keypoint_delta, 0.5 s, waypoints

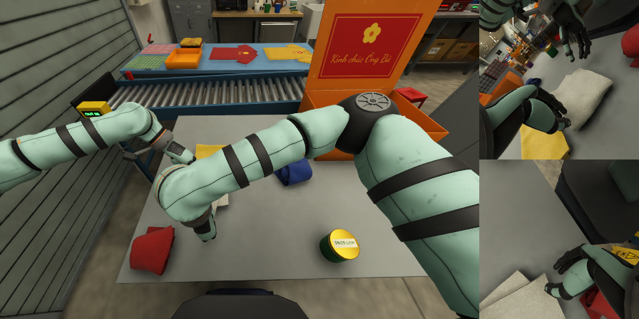R -77 422 154, -9 79 60, 12 61 -78, 27, tips 13 20 104, 18 59 105, 3 60 106. L -157 419 293, 4 100 -1, -97 4 24, 8, tips 13 -29 105, 17 -49 105, 3 -50 105. Base. Head 0 36. Camera 474, 0 77 64, 100 0 0

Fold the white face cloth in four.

R499523503486497502492503496t500500500i500501500m500500500 L500514500505500498497500502t500500500i500501500m500500500
